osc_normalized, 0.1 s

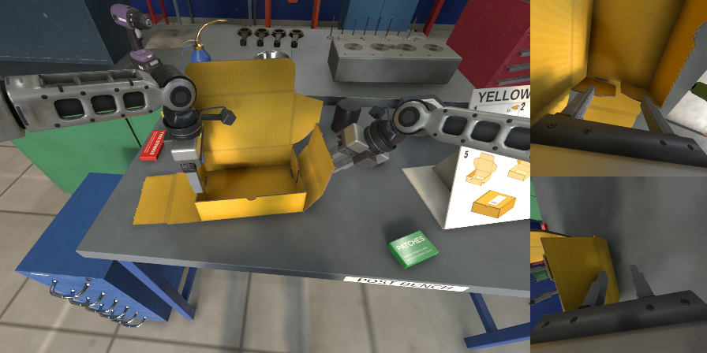R 528 -157 71, 22 56 -80, 9 -83 -56, 40. L 489 152 84, 0 0 -100, -99 -12 0, 82. Base. Head 0 49. Camera 116 -1 497, 66 0 -75, 0 -100 0

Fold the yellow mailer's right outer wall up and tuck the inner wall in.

[-0.017, 0.072, 0.038, 0.000, -0.057, -0.051, 0.27, 0.000, 0.000, 0.000, 0.000, 0.000, 0.000, -0.51, 0.000, 0.000, 0.000, 0.000, 0.000]
